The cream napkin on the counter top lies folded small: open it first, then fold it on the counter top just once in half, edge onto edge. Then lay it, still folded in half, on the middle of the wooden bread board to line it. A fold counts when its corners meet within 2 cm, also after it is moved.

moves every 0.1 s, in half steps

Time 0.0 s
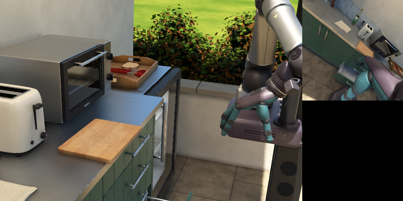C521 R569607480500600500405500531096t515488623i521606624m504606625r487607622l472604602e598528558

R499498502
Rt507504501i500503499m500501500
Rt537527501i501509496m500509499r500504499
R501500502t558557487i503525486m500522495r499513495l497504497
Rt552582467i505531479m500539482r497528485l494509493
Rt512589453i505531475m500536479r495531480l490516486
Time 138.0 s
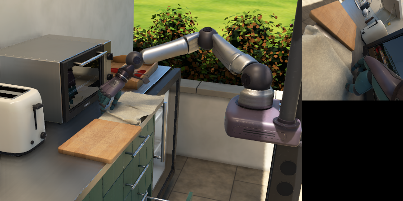C521 R462651627474596513442496419028t514517624i515576626m506544574r490540566l479539560e569582675

Ri504494501
Ri504494501
Ri504494501
Ri503494500
Ri503494500
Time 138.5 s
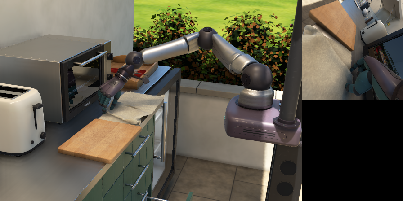C521 R461651627474596513442495419024t515517624i521569627m506544574r490540566l479539560e569582675

Ri503494500
Ri502494500
Ri502493500
Ri500492499
hold
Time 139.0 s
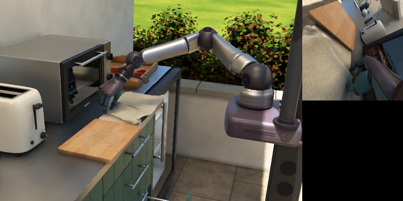C521 R461651627473595513442495419022t515517624i523564628m506544574r490540566l479539560e569582676

hold
Ri500496499
hold
R505504504t500507500i494491498
R507500504i493490498
R507498506t500507500
R507494504502500501500t500506500i499494499
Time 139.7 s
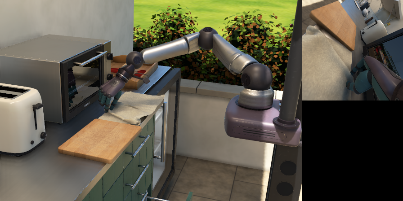C521 R462651628474596513442495419010t515523624i517553626m506544574r490540566l479539560e569582676

R507494504t500506500i500495499
R507494504t500506500i501496499
R507496504t500506500i500497499
R507496504t500506500
Rt500506500i500499500
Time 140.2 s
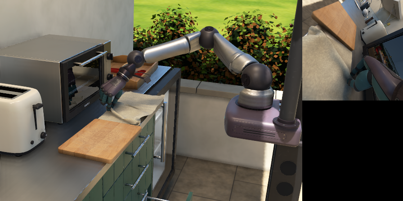C521 R463650628474595514442496419000t515531625i517548625m506544574r490540566l479539560e570581676

Rt500506500
Rt500507500
Rt500508499
Rt500509499
Rt501508498i501494498m500500499r500500499
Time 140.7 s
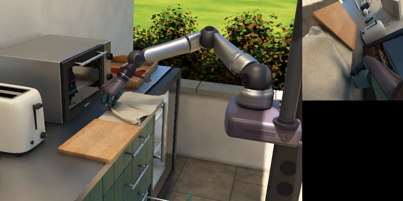C521 R463650629474595514442496419000t514535626i517550625m506544574r490540566l479539560e571581676

Rt501512496i502489496m500500497r500500497l500500498
Rt502514495i503486495
Ri502487495m500500497r500500497l500500497
Rm500500497r500500497
Rm500500497r500500497l501500498
Rm500500497r500500497l501501498
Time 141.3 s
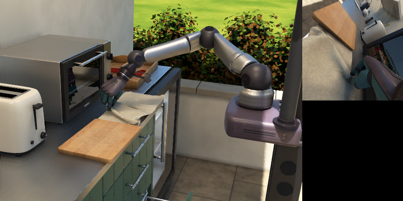C521 R463650629474595514442496419000t512536625i517549625m506544569r490540561l479540556e571581676

Rm500500497r500500497l501501498
R502494499m500500497l500500498
R504482501495498503500m500500497r500501497l500500498
R506470502493498504500m500500497l500500498e516514511
R508462502490498507500l500501498e521518514
R508458502487496509500m500501498r499501498e526526518
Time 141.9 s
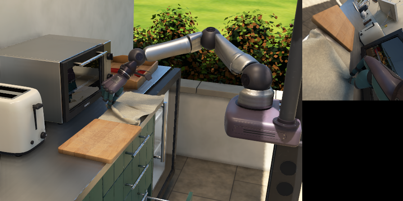C521 R463647629472595511443493418000t512536625i517549625m506544564r491541558l479540553e573583678

R508456500481494513500l500501499e534544525
R508456500474492517500r499501499
R509456498469492520500r500502499l500501499
R509458498469492520500
R507470498477494514500
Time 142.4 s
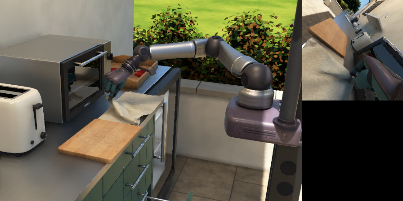C521 R465638628461592493449472419000t512535625i517549625m506545563r490543556l478542551e580594683

hold
hold
hold
R501498498488504507500
R500498494478508512500
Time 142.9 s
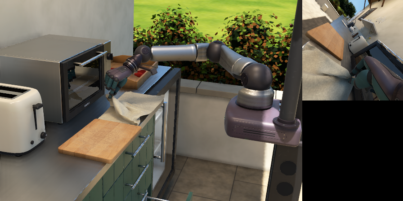C521 R465636628458590487451466420000t512535625i517549625m506545563r490543555l478542551e582599684

R500498494468510516500
R498498491464510516500
R498498491463510518500
R499500489463510518500
R499500489463510518500
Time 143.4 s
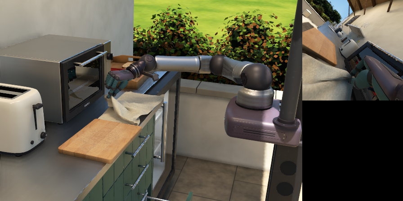C521 R464635626447580472451444433000t512535625i517549625m506545563r490543555l478542551e587616684

R499500489464510516500
R500500494474508511500
hold
R502498499495502503500
hold
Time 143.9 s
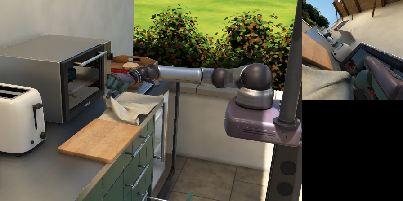C521 R463635624439569461453429448000t512535625i517549625m506545563r490543555l478542551e590630682

hold
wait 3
R501500496
hold
hold
R501498496
